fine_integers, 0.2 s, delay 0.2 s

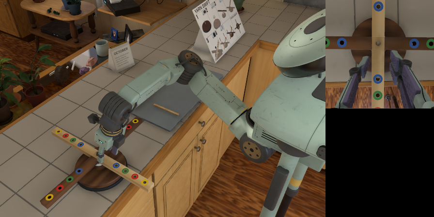R 592 369 112, 32 4 -95, 11 -99 0, 43. Base. Camera -13 738 869, 52 -56 -64, -75 -66 -3
59162,36895,11157,-30746,-1717,-5094,4345,0,0,0

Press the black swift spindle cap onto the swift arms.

62030,30409,14608,-30856,-919,-5182,4346,1,-4,-1
